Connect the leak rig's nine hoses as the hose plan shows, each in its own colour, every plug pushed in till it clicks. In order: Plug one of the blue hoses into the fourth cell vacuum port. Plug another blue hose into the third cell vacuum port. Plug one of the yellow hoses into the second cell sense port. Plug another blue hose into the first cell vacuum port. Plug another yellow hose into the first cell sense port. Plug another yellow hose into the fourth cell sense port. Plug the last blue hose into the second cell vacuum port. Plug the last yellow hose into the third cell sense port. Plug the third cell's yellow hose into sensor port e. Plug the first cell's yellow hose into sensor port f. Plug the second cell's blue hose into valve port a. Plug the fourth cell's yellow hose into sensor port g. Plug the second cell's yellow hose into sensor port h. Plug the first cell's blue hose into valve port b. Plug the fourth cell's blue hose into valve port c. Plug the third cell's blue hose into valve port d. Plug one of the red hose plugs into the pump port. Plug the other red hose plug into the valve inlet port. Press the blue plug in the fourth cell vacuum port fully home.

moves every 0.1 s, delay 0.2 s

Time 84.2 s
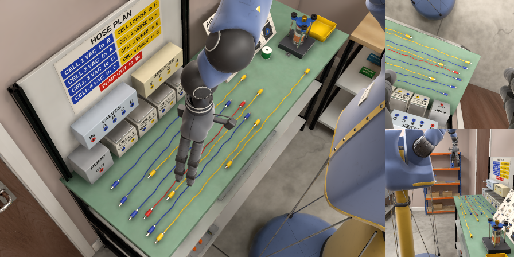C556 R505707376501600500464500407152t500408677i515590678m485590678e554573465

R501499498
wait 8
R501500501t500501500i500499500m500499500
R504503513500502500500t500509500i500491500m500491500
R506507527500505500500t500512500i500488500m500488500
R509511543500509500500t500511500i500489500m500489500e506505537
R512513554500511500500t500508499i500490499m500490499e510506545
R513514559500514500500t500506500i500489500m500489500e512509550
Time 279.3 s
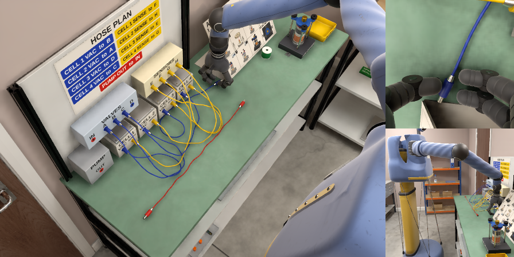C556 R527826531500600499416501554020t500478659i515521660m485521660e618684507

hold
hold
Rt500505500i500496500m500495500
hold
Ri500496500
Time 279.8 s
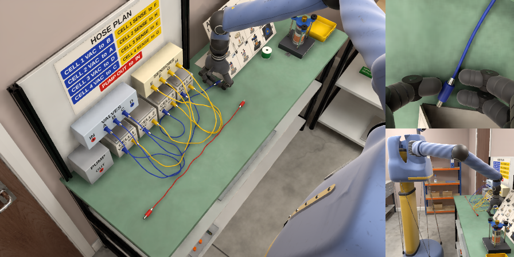C556 R527828531500600500416500554020t500478658i515521660m485521660e619685507

Rt500503500i500496500m500495500
Ri500496501
Rt500499501i500496501m500496501
Rt500498500i500495500m500501500
Ri500495500
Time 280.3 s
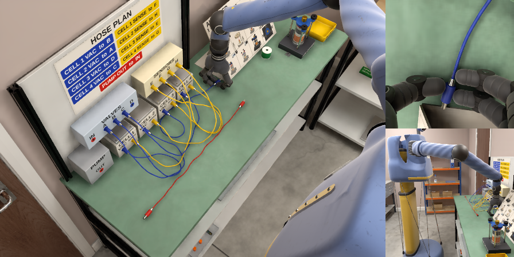C556 R527828531499600500416500554010t500483658i515516660m485515660e619685507

Ri500494500
Ri500495500
Ri500495500
Ri500495500
Ri500498500
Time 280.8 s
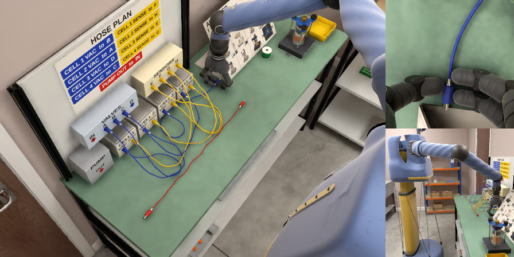C556 R527828531499600500416499554010t500481658i515511660m485516660e619685507

Rt500503499i500498499m500498499
Rt500506498i500497498m500496499
Rt500508497i500495497m500495498
R502493495m500495498
R503483489
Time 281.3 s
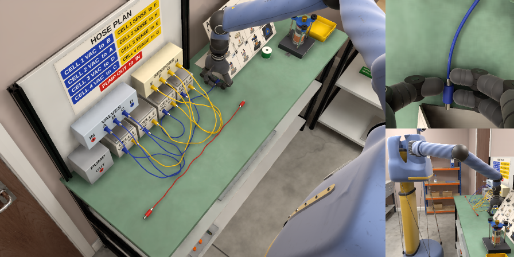C556 R527828531499600500416499554008t500481658i515509660m485515660e619685507

R511476481500498500500
R525476470500495500500t500504498i500496498m500496498
R539481464501493501500e545489501
R545486461500492501500t500505498i500495497e548490499
R548491459500491501500i500494497m500495498e548492497
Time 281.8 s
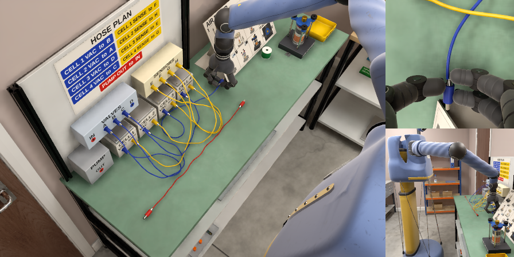C556 R533820523499600500414499551007t500483658i515509660m485515660e629681508

R546493458500490501500t500506497
R544494455500490501500
R542493452500489501500e545500491
R538494449499488501500e539498491
R534495446499487501500e535500491
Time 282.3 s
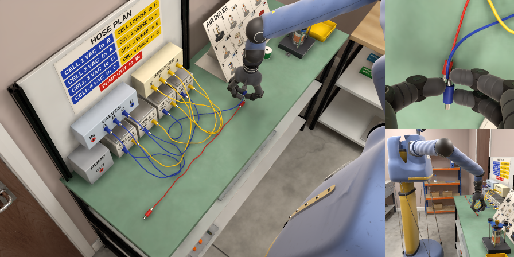C556 R557815502496600502407495535006t500483658i515509660m485515660e656677506

R525496444500487501500t500505498e525504493
R515495440500486502500i500495497e513505495
R500494440499486502500t500504498m500496498e496504501
R486494441499486501500t500505498m500495498e475506507
R474493444500486501500t500506498i500494497e458506511
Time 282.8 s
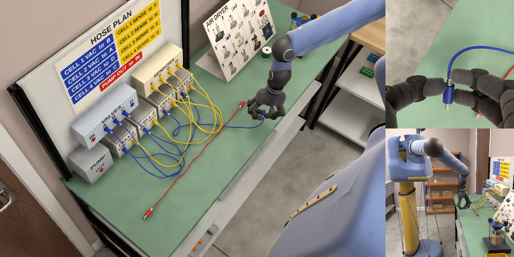C556 R573812472492600502401492511006t500483658i515509660m485515660e671677502

R466493448500486502500t500504499i500495498m500496499e450505511
R461489452499485502500m500496498e447505509
R458484457499485502500t500505498e445501507
R455478461499485503500e444493504
R453472469499486503500
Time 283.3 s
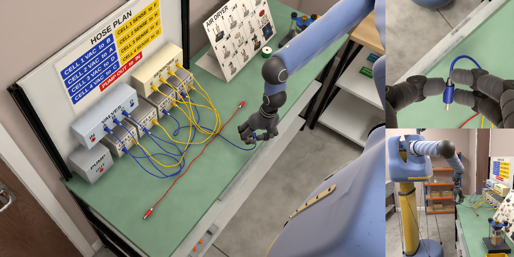C556 R559808444488599499402488485007t500483658i515509661m485515661e646680507

R452467476499486502500i500494497m500495498
R452464481498486502500
R451462488498486502500e466474498
R450463494499486502500
R448466499499486502500
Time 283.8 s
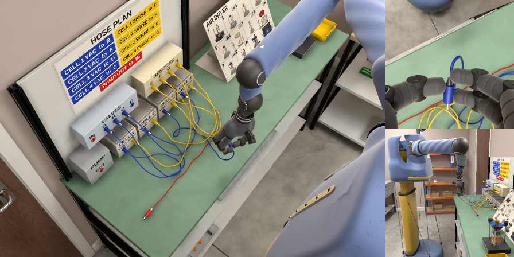C556 R534793428485599494410484459006t500483658i515509661m485515661e616673508

R446471505499487502500
R444476512499488502500e478486495
R443482518498489502500e478489494
R444489523499489502500e479494495
R444493527499490502500t500506497i500493496m500494497e477498494
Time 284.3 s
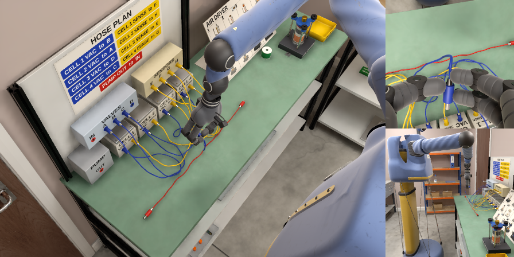C556 R505777430484598488424480438006t500483658i515509661m485515661e598661504

R446499528499491502500e474502492
R448503530500491502500e472504491
R452506529500493502500e473505491
R457508526500495502500e473507490
R465511522500496501500e477509492
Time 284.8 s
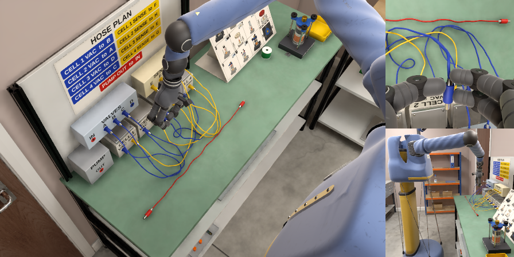C556 R475775445485597482437477426006t500483658i515509661m485515661e583659500

R473511519e481509493
R480511515e486509495
R485510510e489509496
R491505506i500494497
R496501502t500505498m500495498
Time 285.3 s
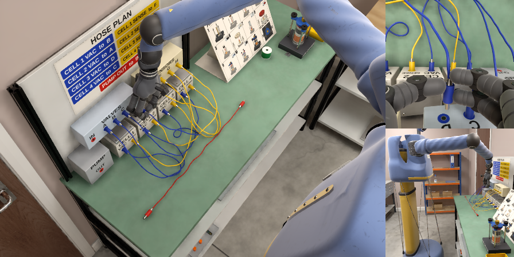C556 R457781457486597480443475422006t500483658i515509661m485515661e571662495

R499499499i500495497m500496498
hold
hold
hold
hold
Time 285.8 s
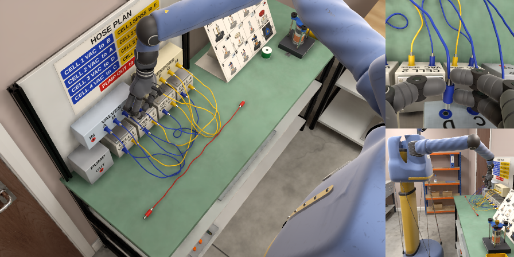C556 R454783459485597480442475422006t500483658i515509661m485515661e569663494

R498499500500501500500
R497499502500502499500t500506497i500493496m500494497
R496499503t500507497
R496498503
R496498502
R496498501
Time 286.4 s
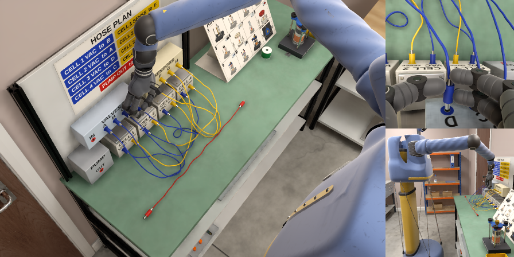C556 R453783460486597481441476423006t500484658i515509661m485515661e568663493

R498499500
hold
Rt500508496i500492495m500493496
Ri500491495m500492496
Rt500511494i500489494m500490495
R498498501500499500500t500516490i500485491m500486492
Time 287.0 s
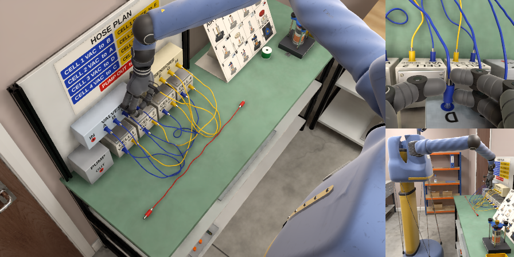C556 R452783461486597481441476423005t500484658i515509661m485515661e567664493

R497497502t500517489i500484490m500485491
R495498503500499499500
R494498503t500517490m500485491
R494498503
R494498504
R494498504
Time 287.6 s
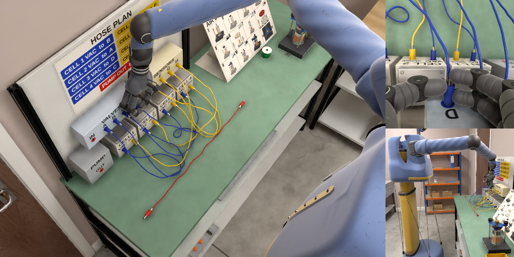C556 R450783462487597480442476422004t500485657i515509661m485514660e565663492

hold
hold
R495498502
R496497502
R496497502
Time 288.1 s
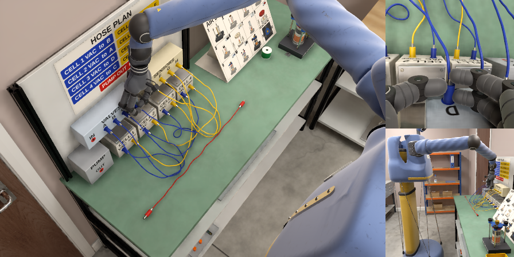C556 R450783463487597480442476422004t500485658i515509661m485514661e564664492

hold
hold
R498497500t500515491i500486491m500486492
R500497499t500507496i500496496m500494496
Rt500498500i500507499m500502499
R500496498t500494501i500510499m500505499
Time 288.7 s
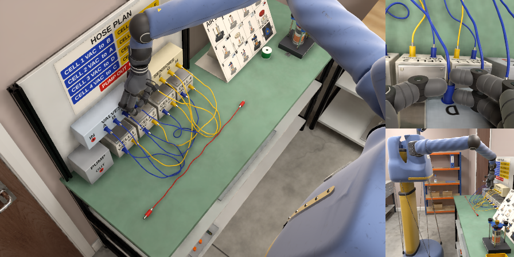C556 R449783463486597480442476422004t500485658i515509661m485514661e564664492

R504487494t500494501i500510499
R510478489t500495501i500506500m500504499e507488503
R523476480500502500500t500498500m500502500e518487508
R536479473500504499500e527491512
R548486480500507499500t500501500m500499500e538498516
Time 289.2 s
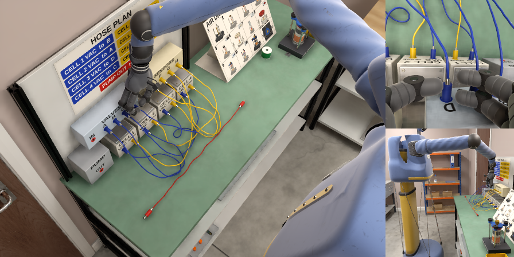C556 R451779461486597480442476422017t500479659i515519660m485519660e567661493

R555490493501511499500e547498518
R558495509501514498500e551499517
R556498519501515497500e553500516
R554499526501517497500e552501513
R553499529501518497500e551502510
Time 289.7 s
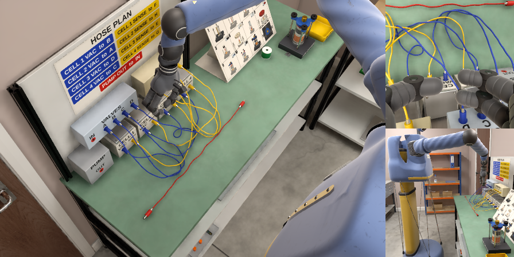C556 R477772456484598485430478432017t500479659i515520660m485519660e589657502

R553499530501519496500e553503509
R552499529501520496500e550501506
R552499530502521496500
R551499529502521496500
R550499529501521496500e546502500
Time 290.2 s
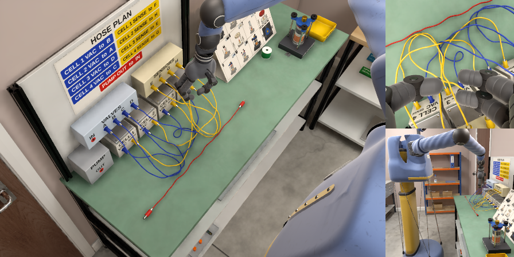C556 R506772473485599493410483461017t500479659i515520660m485519659e619657507

R551499530501521496500e546501498
R552499530501521496500e545502496
R552501530500520496500e546505495
R549508529500519496500e541508495
R545519527500519496500e534513495
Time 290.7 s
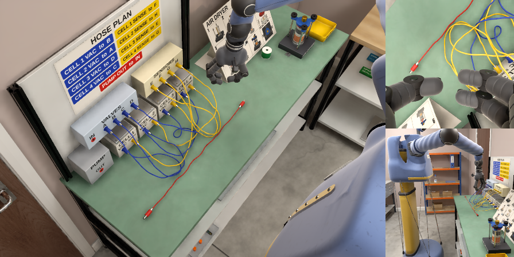C556 R534772490490599499401490499017t500479659i515520660m485519659e646657507

R536534521500518496500e521516497
R526546515500517496500
R512549507500514497500
R505549502500512498500
R500542499501509499500e486518503
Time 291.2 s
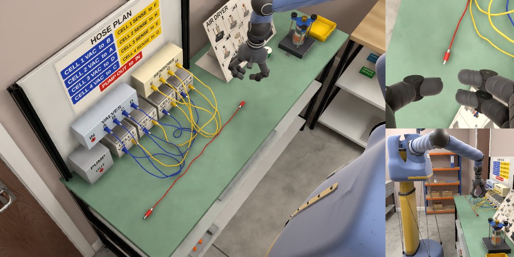C556 R556786504496600500406496533017t500479659i515520660m485519659e660664505

R500536498501507499500
R500527498500505500500
R500520498500503500500
R500511498
R500503498
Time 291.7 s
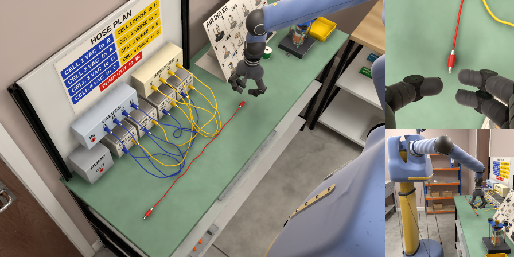C556 R557809505500600500413500549017t500479659i515520660m485519659e655674506

hold
hold
R495510493500498500500t500498500i500501500m500502500
R490522488500496500500
R490528488500495500500
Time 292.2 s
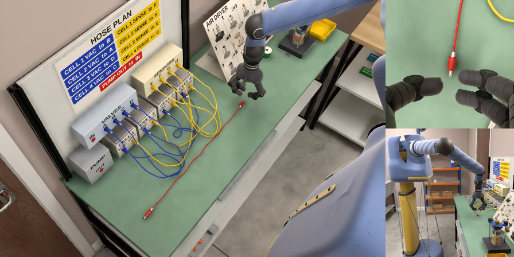C556 R557812504500600500413500549017t500479659i515520660m485519659e654676506

R492526490500496500500
R496521493
R499514496
R501507498
hold
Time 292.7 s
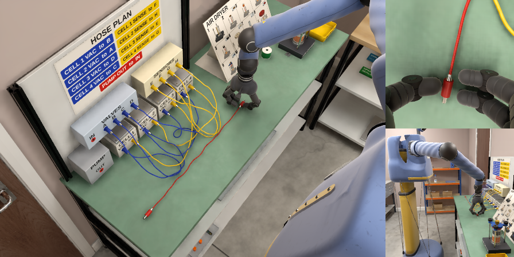C556 R553826500500600500410500544020t500478659i515521660m485521660e645683507

hold
Rt500505500i500496500m500496500
hold
Rt500505500i500496500m500496500
Rt500503501i500496501m500496501
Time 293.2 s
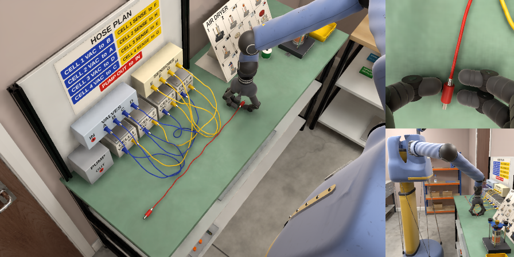C556 R553828500500600500410500544019t500478658i515520660m485520660e645684507

Rt500503501i500496501m500496501
Rt500498500i500496500m500496500
Ri500495500m500501500
Ri500494500m500501500
Rt500499500m500501500
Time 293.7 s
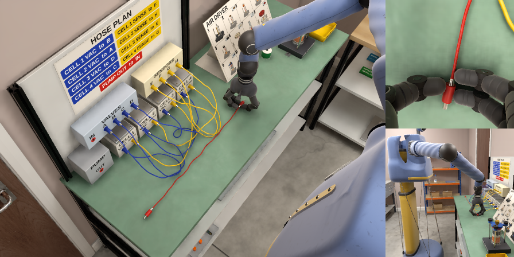C556 R553827500500600500410500544009t500483659i515515660m485515661e645684507

Ri500495500
Ri500495500
Ri500495500
Rt500502500i500499500m500499500
Rt500504499i500498499m500497499
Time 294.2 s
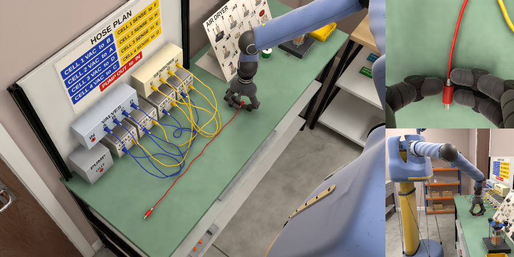C556 R553828500500600500410500544009t500480658i515509660m485516660e646684507

Rt500507497i500496497m500495498
Rt500508497i500495497m500495498
R500493498m500495498
R500481497
R499465494500498500500i500494497
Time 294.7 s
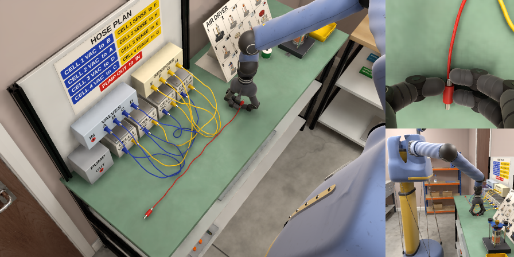C556 R553828500500600500410500544007t500482658i515509660m485515660e646684507

R498452489500495500500t500505498i500495498e508479500
R495445483500493500500e505475501
R492444477500491499500e501476501
R486451468500490499500t500506497i500494497e490481502
R475460460500489499500t500507497m500494498e473481503
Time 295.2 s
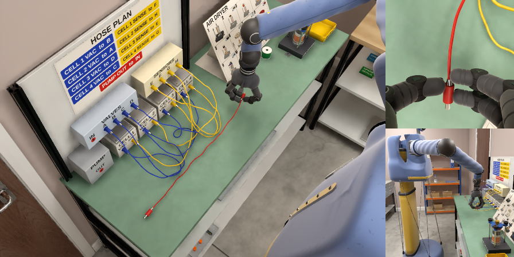C556 R552808496499600500408499538006t500483659i515509661m485515660e650675507

R467475454500488499500e460489504
R461482451500487499500i500493497
R460491450499487499500t500506497i500494497m500495497
R459495450499486499500t500505498m500495498e443501499
R460498450499486500500e440500495
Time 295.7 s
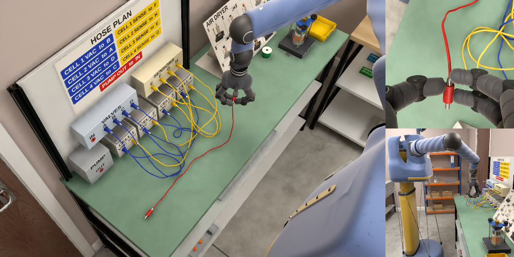C556 R539790475499600501402499518006t500483659i515509661m485515661e634667508

R460498451500486500500e441502493
R459498451500485500500e440502490
R459499451500485500500e442503488
R459498452500485500500e443504485
R459499451499484500500e444503482
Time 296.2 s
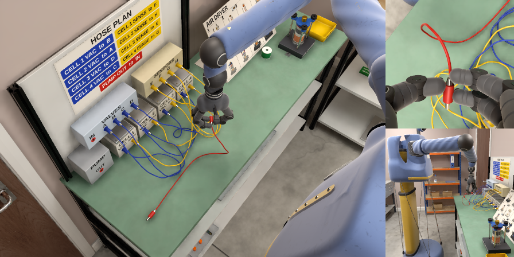C556 R517790449500600500400500491006t500483659i515509661m485515661e599667505

R459499452499485501500e446501479
R459499451500485501500
R458498453500485501500
R457501454500485500500
R454501458500485500500e449501468
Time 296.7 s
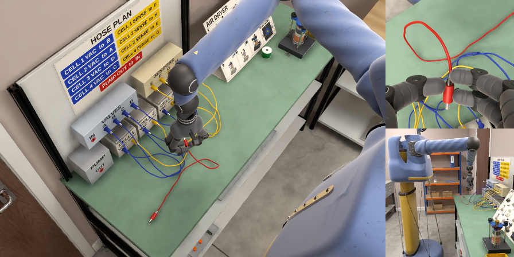C556 R494789423500600500407500463006t500483659i515509661m485515661e566667493

R452503462500486501500
R449505466500487501500t500506497m500495497e452491461
R446507472500487501500t500507497m500494497e453485458
R443509480500488501500t500507496i500493496e459494460
R442514487500489501500e465506464
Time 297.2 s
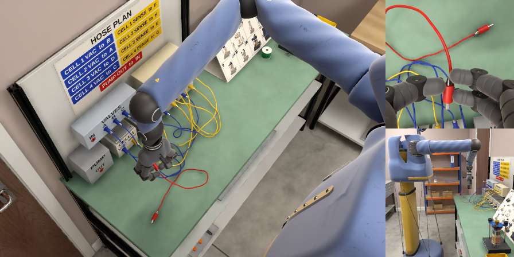C556 R468792401501600500421501439006t500483659i515509661m485515661e537667473

R448523498500490501500
R456531510500491502500
R464534520500492502500
R473535524500494502500e493529490
R478530523501496502500e494528491
